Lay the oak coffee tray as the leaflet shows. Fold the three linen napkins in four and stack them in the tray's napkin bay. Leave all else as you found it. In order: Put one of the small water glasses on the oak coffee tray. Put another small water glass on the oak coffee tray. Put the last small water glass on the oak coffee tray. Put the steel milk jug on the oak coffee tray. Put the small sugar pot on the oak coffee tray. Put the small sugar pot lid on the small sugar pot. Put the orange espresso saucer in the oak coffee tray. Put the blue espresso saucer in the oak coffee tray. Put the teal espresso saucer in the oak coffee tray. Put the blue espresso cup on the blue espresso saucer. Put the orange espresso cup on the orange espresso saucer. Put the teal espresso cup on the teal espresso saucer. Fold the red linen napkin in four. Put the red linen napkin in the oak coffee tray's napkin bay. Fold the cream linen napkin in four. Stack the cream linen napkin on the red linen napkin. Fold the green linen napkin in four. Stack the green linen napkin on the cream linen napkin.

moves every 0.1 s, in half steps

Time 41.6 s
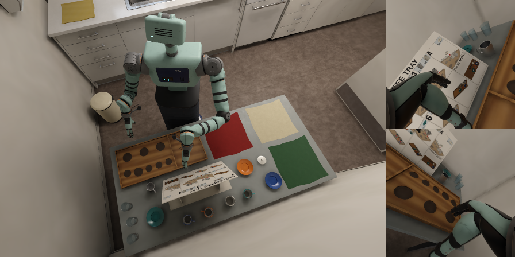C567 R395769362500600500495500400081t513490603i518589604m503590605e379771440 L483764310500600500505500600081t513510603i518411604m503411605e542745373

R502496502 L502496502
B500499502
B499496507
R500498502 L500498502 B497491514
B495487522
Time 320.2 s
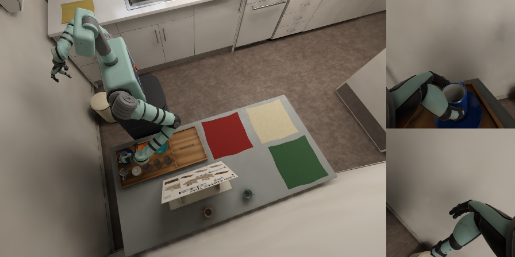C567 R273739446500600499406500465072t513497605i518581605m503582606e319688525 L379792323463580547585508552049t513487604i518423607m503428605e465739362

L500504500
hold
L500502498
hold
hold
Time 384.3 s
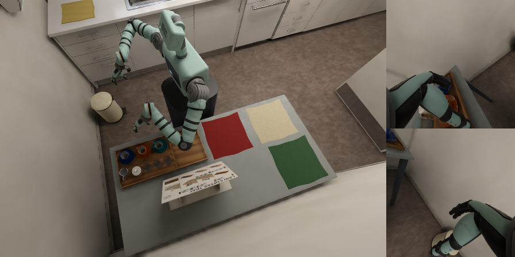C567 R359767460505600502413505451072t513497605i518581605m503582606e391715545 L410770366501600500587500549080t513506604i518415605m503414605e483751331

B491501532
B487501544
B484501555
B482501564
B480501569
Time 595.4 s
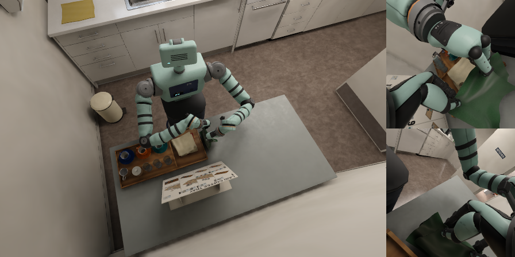C567 R515772366500600500595500532000t512527605i517539604m505541606e426745334 L522772345500600500595500531000t515471605i518461605m504463605e586756402

B492513500
R501496506 B484526499
B478537499
B473544499
B472546499
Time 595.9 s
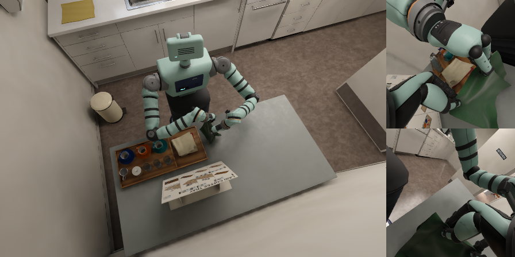C567 R526772381500600500595500532000t512527605i517539604m505541606e438745348 L533772359500600500595500531000t515471605i518461605m504463605e598756416

B474542499
B479534499
B486523499
B494510499
hold
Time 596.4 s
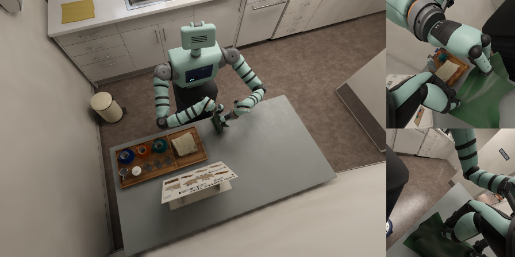C567 R538772395500600499595501531000t512527605i517539604m505541606e448745363 L545772374499600500595501530000t515471605i518461605m504463605e609756429

hold
hold
hold
hold
hold
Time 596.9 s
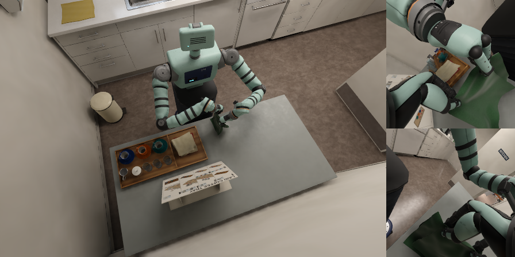C567 R538772394500600500595500531000t512527605i517539604m505541606e449745363 L544772373500600500595500530000t515471605i518461605m504463605e609756429

hold
hold
hold
hold
hold
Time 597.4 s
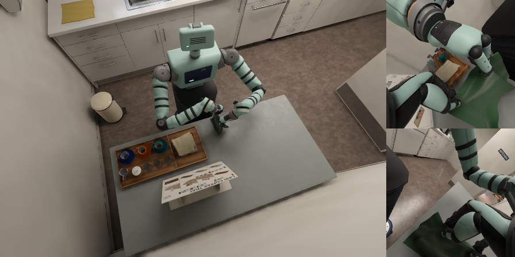C567 R537772394500600500595500531000t512527605i517539604m505541606e449745363 L544772373500600500595500530000t515471605i518461605m504463605e609756429

hold
hold
hold
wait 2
R500500502 L500500502
R500504502 L501504504
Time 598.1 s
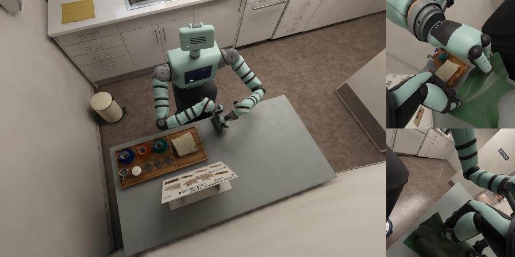C567 R537773394500600500595500531000t512527605i517539604m505541606e449745363 L544773373500600500595500530000t515471605i518461605m504463605e609756429

R499510504 L501508504500498500500
R500512502 L500512502
R496512501 L496514499
R490514500 L492514499
R490516498 L488514500
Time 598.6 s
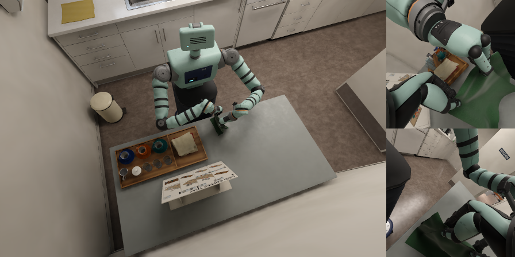C567 R537777394500600500595500531000t512527605i517539604m505541606e448748364 L544777373500600501595500531000t515471605i518461605m504463605e608759431

R490516498 L490516500498498500500
R494516501 L494516501
R497518504 L496516501
R498518502 L498518502
R498516502 L500518502
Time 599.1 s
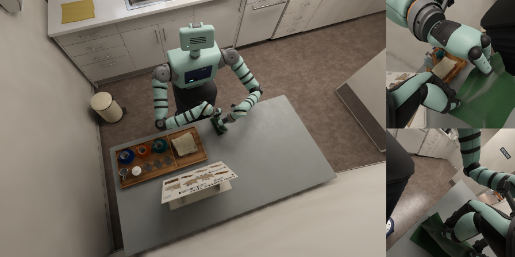C567 R536782394500600500595500531000t512527605i517539604m505541606e446752365 L543782373500600500595500532000t515471605i518461605m504463605e607763432

R498514502 L498514502
R498512502 L498510502
R498508502 L500508500
R500504502 L500506500
R500502502
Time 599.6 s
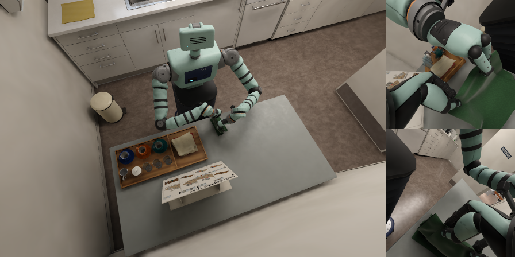C567 R536785394500600500595500531000t512527605i517539604m505541606e445754366 L543786372500600500595500532000t515471605i518461605m504463605e606765433

hold
hold
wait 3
R501496504 L501496504
L503496505
R502498502
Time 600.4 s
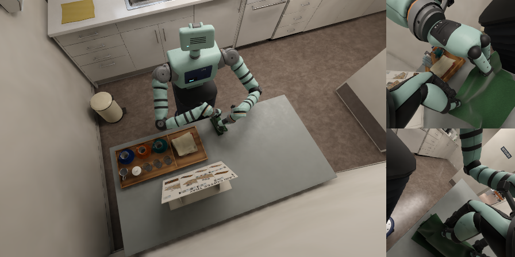C567 R536785394500600500595500531000t512527605i517539604m505541606e445754366 L543785373500600500595500532000t515471605i518461605m504463605e606765434

hold
hold
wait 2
R496500501500500498500 L496500501501500496500
R490504500501500494500 L490504498503502493500
R486508497503500493500 L486508497504502491500
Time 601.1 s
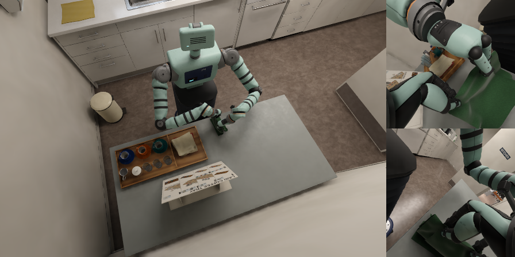C567 R536786394502600500595498531000t512527605i517539604m505541606e444756367 L543786372502600501595497531000t515471605i518461605m504463605e606764432

R482512497504498491500 L482512497502500488500
R480514496504498489500 L480514496505500485500e478500475
R478516496504500489500 L478516496505500483500e475496471
R479518494504500489500 L477516494505500485500
R477520494505500487500 L477518494505500485500
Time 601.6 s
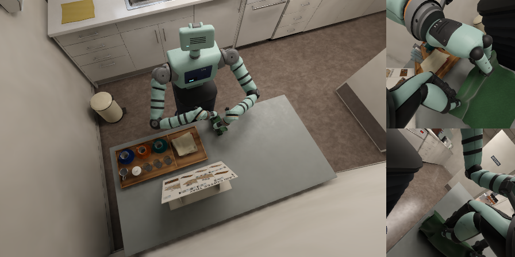C567 R531791392512599504594487532000t512527605i517539604m505541606e433762372 L538791371516599506594483531000t515471605i518461605m504463605e600762425

R474522495505500487500e455532532 L472522495505500483500
R473522493502500488500 L473522493503500482500
R477520494502500490500 L476518496503500486500
R482516497503500493500 L482514497504500489500
R488510500503500494500 L486510497504500491500
